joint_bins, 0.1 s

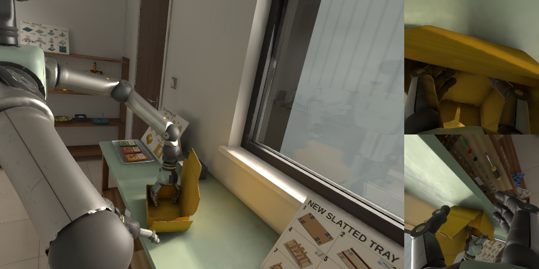R joints 50 66 -116 133 23 -54 -65, 383 -194 57, 60 19 -78, -71 57 -41, 85, tips 0 -52 145, 23 52 147, 0 51 146, -23 51 146. L joints 82 11 -117 65 -55 14 -39, 567 45 23, -8 -18 -98, 99 -13 -6, 59, tips 0 39 144, 23 -39 147, 0 -38 146, -23 -38 146. Torso joints 830. Base. Camera 145 -817 669, 52 80 -31, 85 -50 15

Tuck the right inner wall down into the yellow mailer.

128 128 128 128 128 128 128 172 128 128 128 128 128 128 128 128 128 128 128 128 128 128 128 128 128 128 128 138 128 128 128 128 128 128 128 128 128 128 128 128 128 128 128 128
